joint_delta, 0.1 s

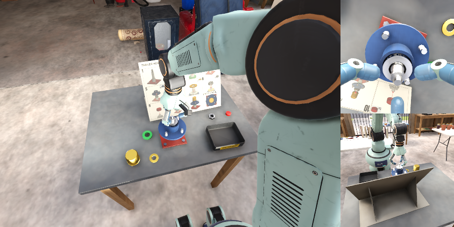R joints -12 13 105 -2 53 -69, 434 93 150, 0 1 -100, 15 99 1, 48, tips 0 -32 133, 28 16 132, -28 16 133. Torso joints 228. Base. Camera 50 192 650, 62 -14 -77, -23 -97 0

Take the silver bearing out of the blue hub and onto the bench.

R498523521491453509498t500502500i497499500m502499500 B500500500
